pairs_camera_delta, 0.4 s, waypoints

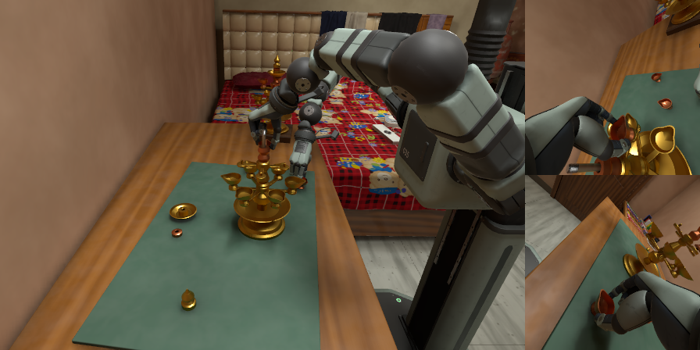R 119 14 1001, -2 87 50, -37 46 -81, 17, tips 13 18 105, 13 58 105, 6 37 60, -8 34 54. L 5 -78 792, -2 87 50, 83 29 -47, 18, tips 13 -17 104, 12 -58 105, 5 -38 53, -8 -36 47. Base. Camera 547, 2 -87 -50

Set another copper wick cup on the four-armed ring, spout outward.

R: position x=+0 y=+0 z=+0 grip=-15 thumb thumb_x=+0 thumb_y=+10 thumb_z=-2 index index_x=+1 index_y=-10 index_z=-2 middle middle_x=+0 middle_y=+0 middle_z=-3 ring ring_x=+0 ring_y=+0 ring_z=-3 | L: position x=+0 y=+3 z=+2 rotation rx=+0.1 ry=-0.5 rz=-0.2 grip=-14 thumb thumb_x=+0 thumb_y=-8 thumb_z=-1 index index_x=+1 index_y=+7 index_z=-2 middle middle_x=+0 middle_y=+0 middle_z=+0 ring ring_x=+0 ring_y=+0 ring_z=+0 | base forward=+0 left=+0 turn_left=+0.0
